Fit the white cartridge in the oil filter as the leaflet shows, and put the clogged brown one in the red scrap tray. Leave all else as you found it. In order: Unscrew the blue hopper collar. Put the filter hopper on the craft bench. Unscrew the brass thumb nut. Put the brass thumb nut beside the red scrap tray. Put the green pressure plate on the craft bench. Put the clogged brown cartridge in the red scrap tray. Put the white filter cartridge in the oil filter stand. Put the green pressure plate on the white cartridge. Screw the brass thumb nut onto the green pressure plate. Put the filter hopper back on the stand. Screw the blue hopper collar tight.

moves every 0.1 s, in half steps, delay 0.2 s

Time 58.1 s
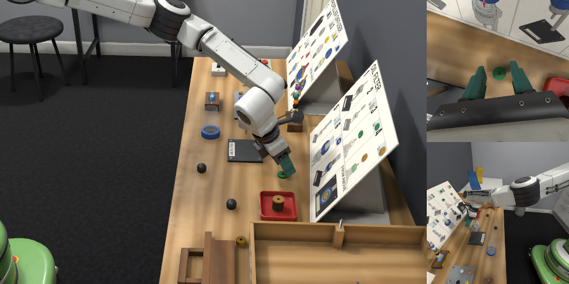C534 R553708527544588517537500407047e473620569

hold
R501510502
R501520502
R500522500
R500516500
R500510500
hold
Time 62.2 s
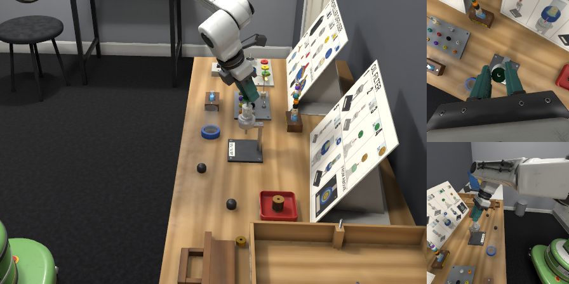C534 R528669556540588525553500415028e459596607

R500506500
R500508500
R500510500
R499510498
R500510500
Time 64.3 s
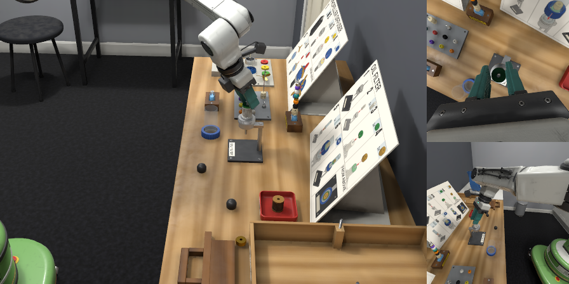C534 R529674556540588525553500415038e459599606

hold
R499492498500500500505
R497476497
R496458480500504500500
R495444450500508500500
R493448418500512500500e533470465
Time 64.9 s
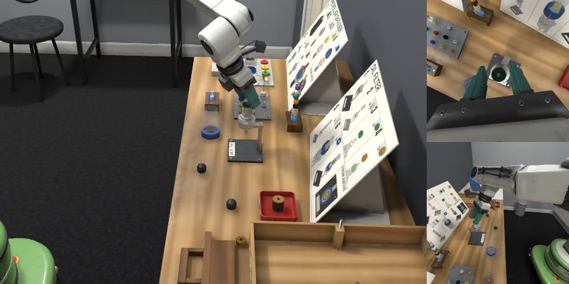C534 R528671555540588525553500415043e459597606

R488466396498514501500e544478446
R487488386500516503500
R488502384500518503500
R488512384498520501500
R488520384498520501500
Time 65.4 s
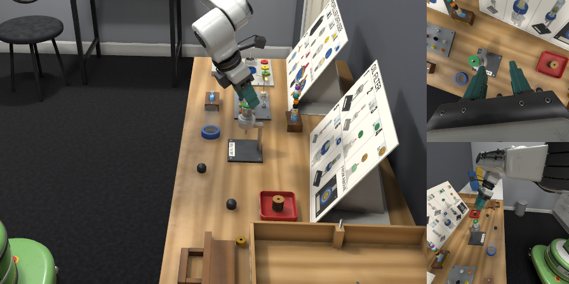C534 R526663531542589520542500409043e470594592

R486526385498520501500
R487532386500522503500
R488538391500522503500e525520417
R487544392498522501500
R488548394498520501500
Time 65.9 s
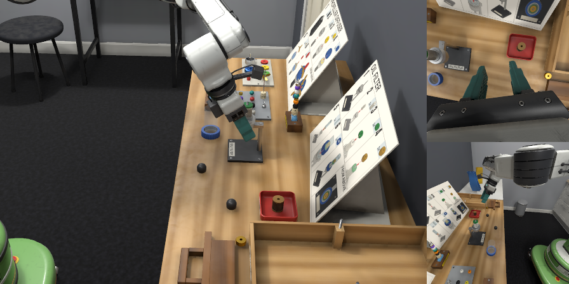C534 R523669501543590511524501403043e479600571

R489554398500520500500
R488562404500520500500
R486572410498518501500
R491580422498516501500
R493588438498514501500
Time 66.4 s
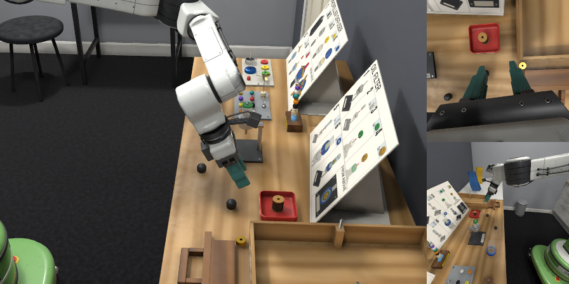C534 R520684474543590504506501400043e480610549

R496580460500512500500e486538455
R496560480
R499534493499504498500
R500514500
hold
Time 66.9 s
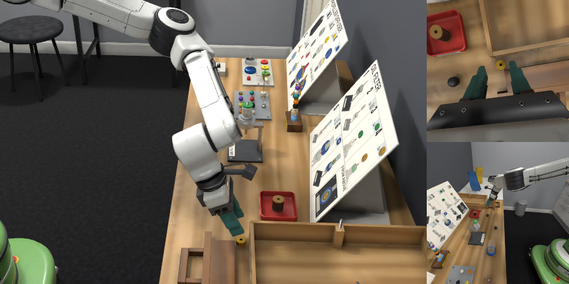C534 R518703462542591500497501400043e477619538

hold
R500500500
hold
R502500499499500506500
R503502500500498513500
R504504499501498520500
